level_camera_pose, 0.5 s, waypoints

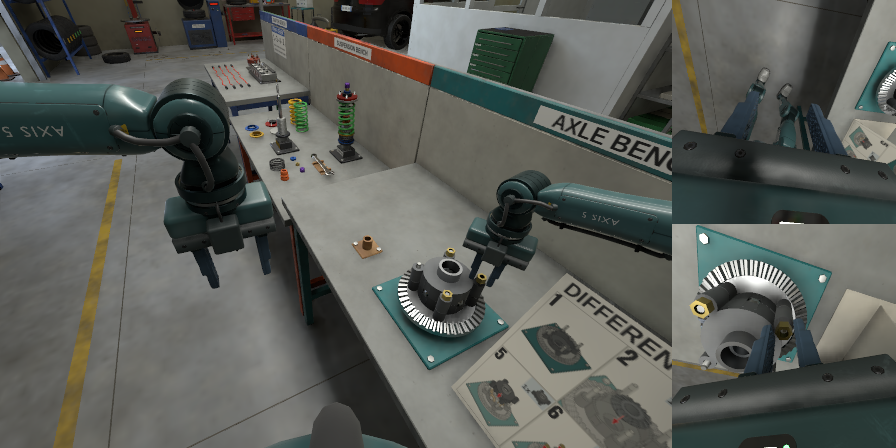R 304 477 403, 0 100 0, 82 0 -57, 24. L -132 310 272, 0 100 0, 93 0 36, 58. Base. Camera 620, 0 64 77, 100 0 0
R576619351500600500582500443024 L467577318500600500593500536058 B500500500

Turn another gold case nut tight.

R576619351500600500595500467000
